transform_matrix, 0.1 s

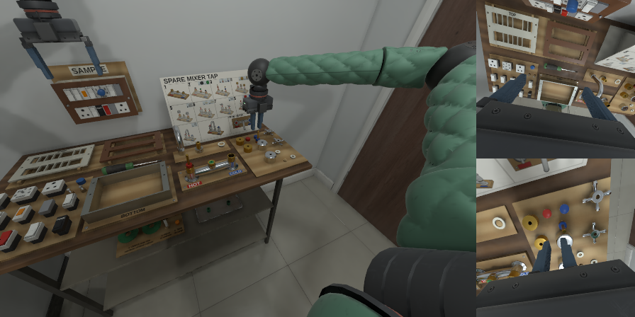R 719 -365 944, 0 0 -100, 1 -100 0, 20. L 827 184 1177, 0 0 -100, 0 -100 0, 110. Base. Head -23 38. Camera 142 -36 1294, 72 -31 -62, -39 -92 0
right matrix: 1.000 0.013 -0.002 0.719 0.013 -1.000 0.001 -0.365 -0.002 -0.001 -1.000 0.944; gripper: 0.020
left matrix: 1.000 0.000 -0.002 0.827 0.000 -1.000 0.003 0.184 -0.002 -0.003 -1.000 1.177; gripper: 0.110
base: 0.000 0.000 0.000
head: -0.402 0.663

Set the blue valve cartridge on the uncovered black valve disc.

right matrix: 1.000 0.013 0.001 0.726 0.013 -1.000 -0.004 -0.381 0.001 0.004 -1.000 0.935
left matrix: 1.000 0.000 -0.002 0.827 0.000 -1.000 0.001 0.185 -0.002 -0.001 -1.000 1.176
